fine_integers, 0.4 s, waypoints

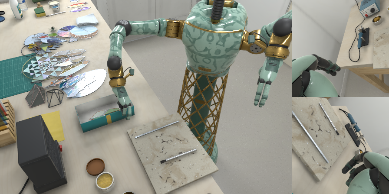R 500 -249 83, 14 -12 -98, 69 72 1, 37, tips 13 5 96, 13 73 96, 5 37 62. L 416 202 267, 0 0 -100, -100 0 0, 81, tips 13 10 103, 18 -89 104, 3 -89 105. Camera 1049 79 791, -66 -27 -70, -36 93 -3
50013,-24904,8344,11036,27585,-859,3744,1300,491,9571,1304,7339,9618,514,3651,6238,41597,20222,26677,22205,-22216,-13,8060,1270,1028,10333,1783,-8898,10428,347,-8947,10526

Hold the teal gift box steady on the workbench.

47137,-36063,8007,10970,28150,-621,3779,1304,454,9562,1306,7356,9610,536,3659,6297,41620,20184,26674,22221,-22220,-33,8060,1268,1027,10333,1783,-8897,10428,347,-8946,10526
